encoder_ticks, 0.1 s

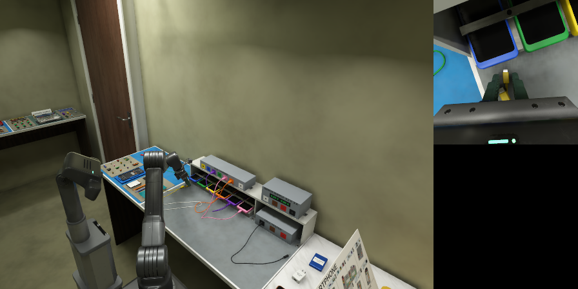R joints -50 54 59 -25 59 77, 608 430 28, 39 -11 -91, -26 -97 0, 24. Torso joints 324. Base. Camera -330 -733 1013, 65 63 -43, 70 -72 1
1482,2666,2717,1760,2719,2920,24,324,0,0,2048

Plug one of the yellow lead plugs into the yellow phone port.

1484,2672,2726,1756,2701,2929,24,324,0,0,2048
